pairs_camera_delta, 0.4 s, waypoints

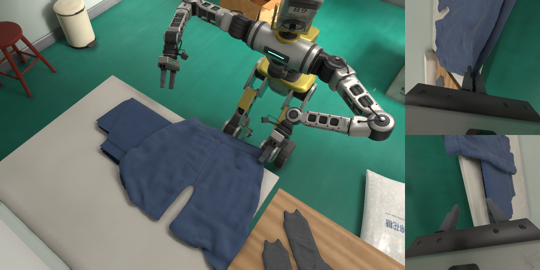R -157 -218 1340, -12 99 12, -41 6 -91, 60. L 235 96 1190, -58 81 12, 33 9 94, 3. Base. Camera 1052, 2 -57 -82

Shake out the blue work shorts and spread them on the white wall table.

R: position x=+0 y=+0 z=+0 rotation rx=+0.0 ry=+0.0 rz=+0.0 | L: position x=-1 y=-12 z=-13 rotation rx=-3.6 ry=+6.7 rz=+1.0 grip=-3 | base forward=+0 left=+0 turn_left=+0.0
